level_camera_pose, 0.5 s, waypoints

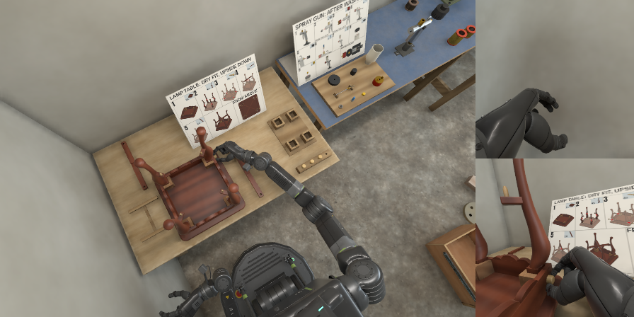R -99 1136 384, -79 60 -15, -44 -39 81, 8, tips 15 30 124, 16 61 125, 6 45 62, -10 43 56, -22 42 51. L -263 1099 -221, -90 43 -8, 21 58 79, 54, tips 15 -12 125, 24 -81 126, 6 -82 126, -10 -40 66, -21 -39 60. Base. Camera 1181, 0 95 31, 100 0 0
R475784346421560485456461581008t500500500i500500500m500500500r500500500l500500500 L434775195410543492521558579054t500500500i500500500m500500500r500500500l500500500 B500500500

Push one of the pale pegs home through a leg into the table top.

R476784346421559485456461581029t501486500i500512500m500499509r500498507l500497505
